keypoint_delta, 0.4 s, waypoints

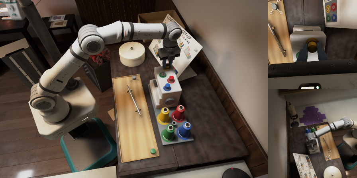R 156 678 674, 0 100 0, 97 0 25, 24. Base. Camera 1762, -4 80 60, 100 5 0

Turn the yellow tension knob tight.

R500500501528500523474500477 B500500500
